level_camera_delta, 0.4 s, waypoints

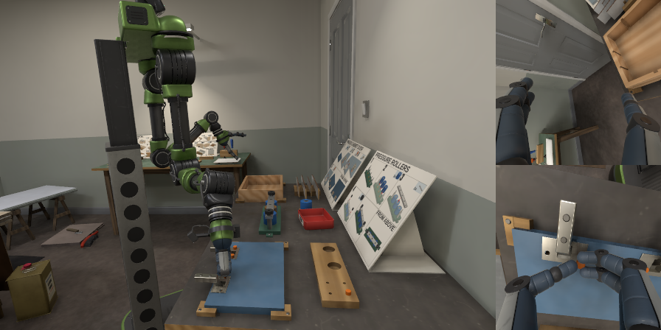R -82 412 628, 0 100 0, -13 0 99, 0, tips 0 -10 129, 12 7 130, -12 8 131. L -59 198 1574, 76 51 40, -31 83 -47, 126, tips 0 75 145, 12 -74 147, -12 -74 147. Base. Camera 443, -1 20 98, 100 5 0

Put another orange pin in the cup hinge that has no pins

R500507499500500500499t500502499i500498499m500498499 L500500500 B500500500
